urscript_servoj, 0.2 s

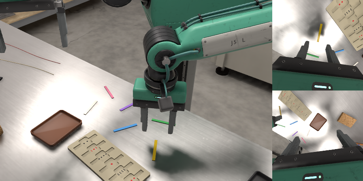R joints 18 121 -2 121 124 -89 25, 372 -454 270, 0 0 -100, 0 -100 0, 110. L joints 102 -11 -102 88 102 -76 78, 436 -207 58, 0 0 -100, -31 -95 0, 50. Torso joints 564. Camera 936 -347 556, -79 14 -60, 18 98 0
servoj([0.3119, 2.1196, -0.0425, 2.1110, 2.1711, -1.5479, 0.4338]) # right
rq_move(0) # right
servoj([1.7740, -0.1839, -1.7735, 1.5405, 1.7805, -1.3348, 1.3598]) # left
rq_move(140) # left
set_torso([0.564])

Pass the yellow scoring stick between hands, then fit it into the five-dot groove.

servoj([1.7701, -0.1852, -1.7751, 1.5382, 1.7784, -1.3328, 1.3586]) # left
rq_move(205) # left
